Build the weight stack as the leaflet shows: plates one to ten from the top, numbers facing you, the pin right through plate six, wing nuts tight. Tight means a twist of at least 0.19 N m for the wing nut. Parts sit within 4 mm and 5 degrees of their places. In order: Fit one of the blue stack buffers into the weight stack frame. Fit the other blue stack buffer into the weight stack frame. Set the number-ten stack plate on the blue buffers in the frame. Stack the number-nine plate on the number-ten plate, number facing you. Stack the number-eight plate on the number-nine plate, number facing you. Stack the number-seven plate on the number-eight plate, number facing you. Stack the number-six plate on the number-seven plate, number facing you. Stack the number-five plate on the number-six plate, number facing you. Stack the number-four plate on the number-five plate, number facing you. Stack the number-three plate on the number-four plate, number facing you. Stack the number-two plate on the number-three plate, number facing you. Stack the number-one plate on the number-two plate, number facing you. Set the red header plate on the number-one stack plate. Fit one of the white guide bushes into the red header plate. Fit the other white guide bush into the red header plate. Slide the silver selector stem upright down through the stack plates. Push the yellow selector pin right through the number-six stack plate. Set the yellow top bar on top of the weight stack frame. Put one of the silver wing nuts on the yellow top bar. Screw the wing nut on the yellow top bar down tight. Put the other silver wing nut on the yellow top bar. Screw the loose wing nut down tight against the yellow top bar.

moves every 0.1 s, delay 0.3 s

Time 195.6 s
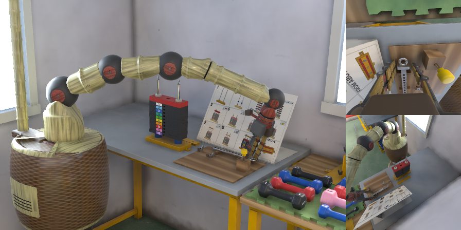C518 R584708743474594523433500426050e501611737

hold
R499498500500500500485
hold
hold
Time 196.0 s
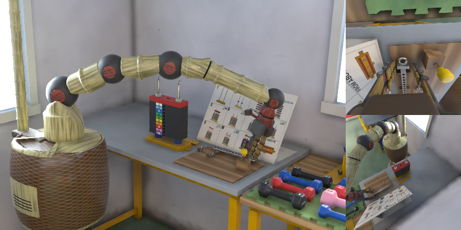C518 R584708743474594523433500426050e501611737

hold
hold
hold
hold
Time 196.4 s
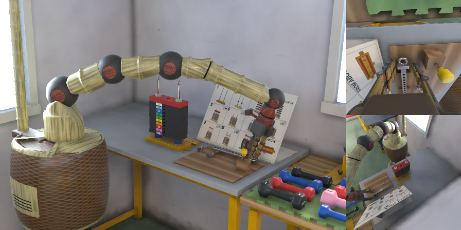C518 R584708744474594523433500426050e501611737

hold
R498498500500500499497
hold
R498496500500500500496
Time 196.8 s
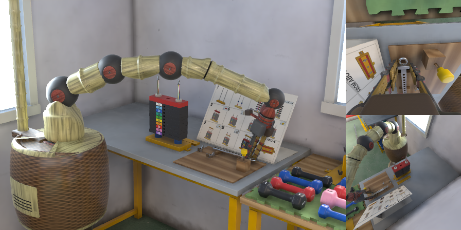C518 R584708744474594523433500426036e501611737

R497487501500500500508
R496475502
R494462505
R490458507
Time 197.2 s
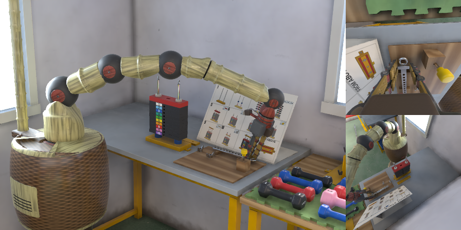C518 R584707744474594523433500426035e501611737

R488458510
R485459511
R483461514
R480463515
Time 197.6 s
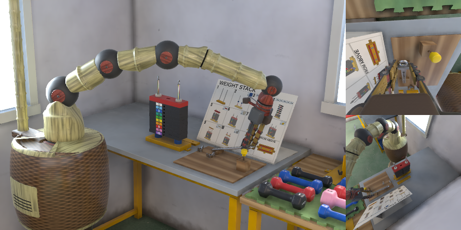C518 R581694746475594522433500426036e498601738

R478465518
R477467519
R475471521
R474474522
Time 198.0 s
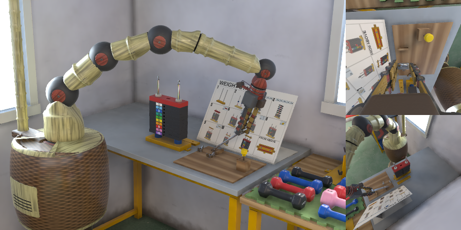C518 R575679752476594522433500426036e491587741

R476478520
R480483517
R488490509
hold
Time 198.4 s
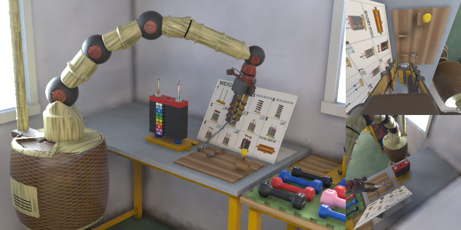C518 R565669760476594522433500426036e482574745

hold
hold
R498497500501500500490
hold
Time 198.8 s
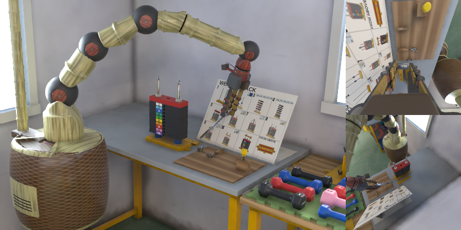C518 R561666764475594522433500426036e478569747

hold
hold
hold
hold
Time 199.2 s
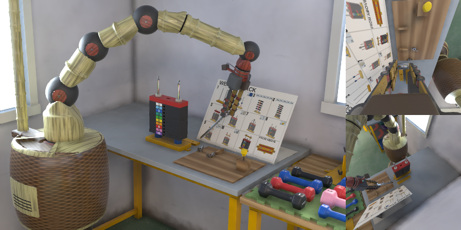C518 R561666764475594523433500426036e478569747

hold
hold
R498496500
R498486500
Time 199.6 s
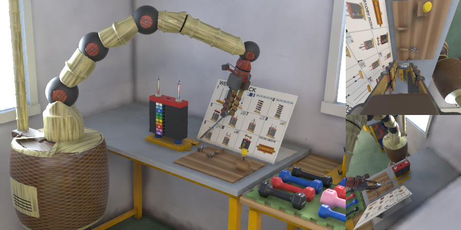C518 R561666764475594523433500426035e478570747

R498474501500499500500
R496462506498495498500
R493457514497490496500
R488454526495482493500
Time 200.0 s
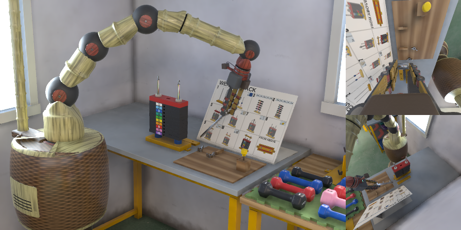C518 R561663764475594523433500426035e477569747

R485453535494474489500
R483452541493470487500
R483450542495469486500
R482451542497469486500
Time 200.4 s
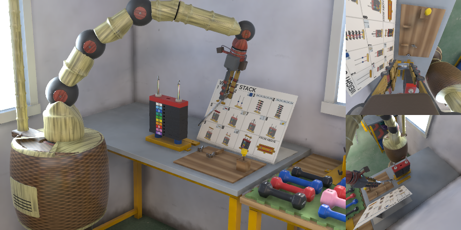C518 R559647771479597513448500415035e471562751

R480452540499469485500
R472453538501469485500
R464454535503469485500
R455458531504469486500
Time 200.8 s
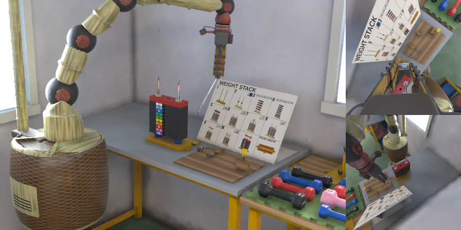C518 R552628788496600500490500401035e455550761

R449462527505470487500
R443467520506472488500
R439472511507474489500
R437481496507477491500
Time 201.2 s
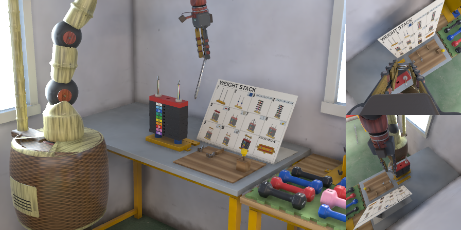C518 R537611802517598506533500406035e431539760

R438490484506480494500
R447498479504485496500
R459504480503489498500
R476511488502494499500
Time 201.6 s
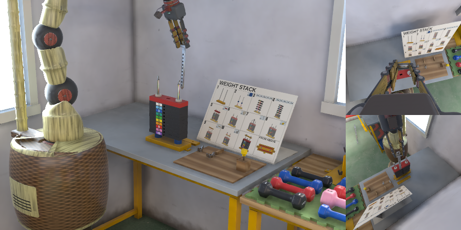C518 R513602805528593523564500423035e402532749

R490516494
R498512498500500501500
hold
hold
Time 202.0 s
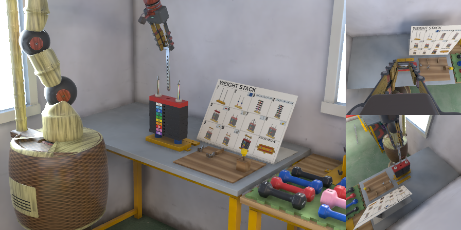C518 R498605799528591531574500433035e382533741

hold
R499498498
hold
R500499498
